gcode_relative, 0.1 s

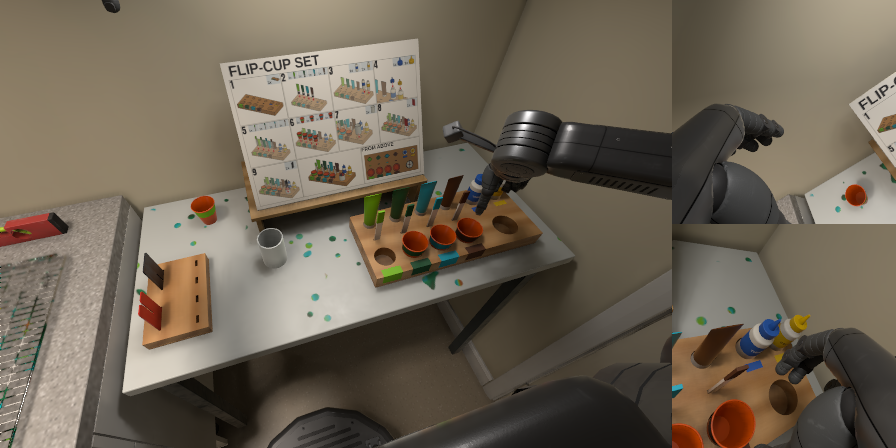R 402 -446 170, -1 -2 -100, 63 -77 1, 64, tips 15 7 124, 24 86 125, 7 86 126, -10 40 66, -21 39 59. L 582 92 513, 0 0 -100, -100 0 0, 96, tips 15 12 123, 21 -106 124, 4 -106 125, -13 -107 122, -28 -104 102. Base. Head -17 50. Camera 70 -25 617, 61 -19 -77, -29 -96 0

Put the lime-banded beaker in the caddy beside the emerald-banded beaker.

T1 G91 G1 X0.1 Y0.1 Z1.1 A0.0 B0.0 C0.0 S63.8
